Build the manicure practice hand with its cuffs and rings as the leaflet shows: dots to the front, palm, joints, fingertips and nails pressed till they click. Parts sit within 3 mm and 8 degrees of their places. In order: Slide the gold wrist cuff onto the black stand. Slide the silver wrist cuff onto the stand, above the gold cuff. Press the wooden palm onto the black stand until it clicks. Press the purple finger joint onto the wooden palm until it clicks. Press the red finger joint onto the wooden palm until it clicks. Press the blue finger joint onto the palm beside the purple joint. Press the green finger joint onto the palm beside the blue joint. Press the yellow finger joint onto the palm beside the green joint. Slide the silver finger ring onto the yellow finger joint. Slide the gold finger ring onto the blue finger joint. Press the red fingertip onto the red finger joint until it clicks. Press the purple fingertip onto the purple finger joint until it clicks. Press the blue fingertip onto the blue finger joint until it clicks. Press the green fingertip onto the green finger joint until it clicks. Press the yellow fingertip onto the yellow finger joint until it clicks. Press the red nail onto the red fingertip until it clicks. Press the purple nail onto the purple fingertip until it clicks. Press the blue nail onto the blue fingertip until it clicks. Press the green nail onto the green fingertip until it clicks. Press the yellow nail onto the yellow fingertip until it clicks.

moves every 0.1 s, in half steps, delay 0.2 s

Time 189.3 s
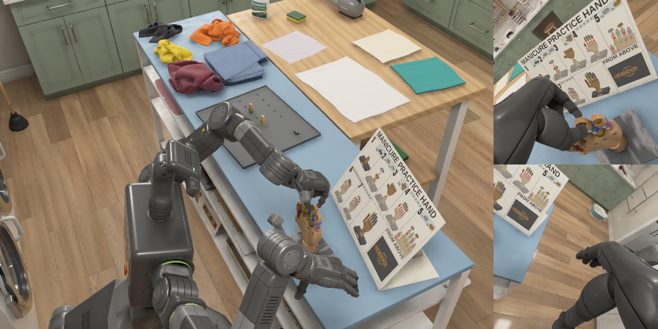C543 R530745405500600500597500524096t515488623i521606624m504606625r487607622l472604602e474755361 L534763485504600503411505455005t514469624i516441626m507455563r490458556l478458551e473730542

L486454541i500497500m500504505r500501504
L480472579t500499500m500502505l500500502e477484566
L475492605m500500505r500500502l500500503
L472508610500498500500
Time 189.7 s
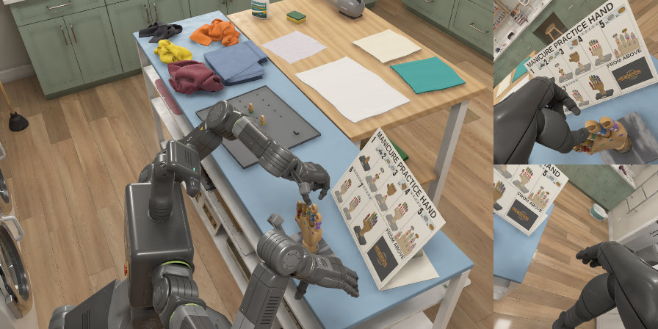C543 R530745405500600501597500524096t515488623i521606624m504606625r487607622l472604602e474755361 L533756490504600503411505455012t515474625i516435626m507457570r490459561l479461555e470727549

L472520610r500500502l500500503
L472522608r500500502
L471522606r500500502e459522595
L471522606r500500502e454524588
